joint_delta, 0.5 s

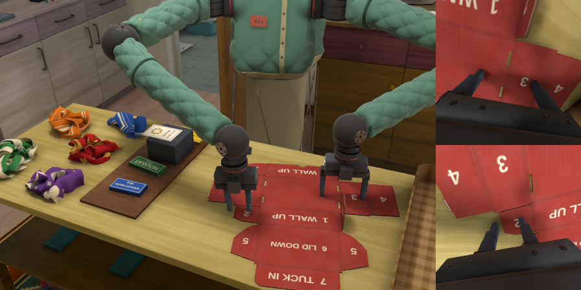R joints 91 21 -109 81 -84 68 -123, 869 1 22, 0 7 -100, -3 100 7, 43. L joints 84 52 -99 104 -98 77 -125, 757 280 15, 0 0 -100, -3 100 0, 100. Torso joints 600. Base. Camera 1838 184 825, -83 -20 -52, -21 98 -4

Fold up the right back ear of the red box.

R492489500488497497500497 L491497496492494490498500 T498 B500500500
